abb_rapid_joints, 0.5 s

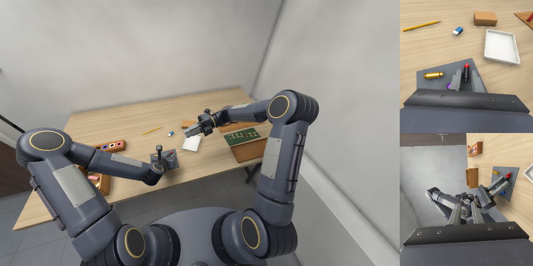R joints 2 43 1 90 55 80 141, 466 -9 196, -25 95 -21, 5 -20 -98, 24. L joints 23 52 35 135 24 -56 121, 465 102 18, 74 -19 -64, -24 -97 0, 22. Torso joints 425. Camera 50 -11 675, 65 -9 -76, -14 -99 0
T_ROB_R: MoveAbsJ [1.5,43.3,0.7,89.8,55.1,80.3,140.9], vmax, fine, tool0;
T_ROB_R: g_MoveTo 23.6;
T_ROB_L: MoveAbsJ [23.1,51.8,34.9,135.0,24.3,-56.1,121.0], vmax, fine, tool0;
T_ROB_L: g_MoveTo 22.4;
Set_torso [424.7];

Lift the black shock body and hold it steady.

T_ROB_L: MoveAbsJ [23.2,51.3,35.0,135.3,24.6,-56.0,121.1], vmax, fine, tool0;
T_ROB_L: g_MoveTo 0.4;
